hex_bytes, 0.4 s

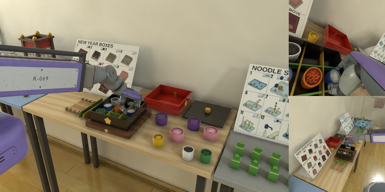R -60 550 945, 1 100 1, 86 -1 52, 20, tips 15 18 122, 15 73 123, 7 33 74, -8 29 67, -18 31 59. Base. Camera 619, 0 45 89, 100 0 0

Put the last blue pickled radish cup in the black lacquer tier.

7FD7ED78A80180081CB2C8007BB80080385F8007FB7FF81E8077FF8267F4805825800800800
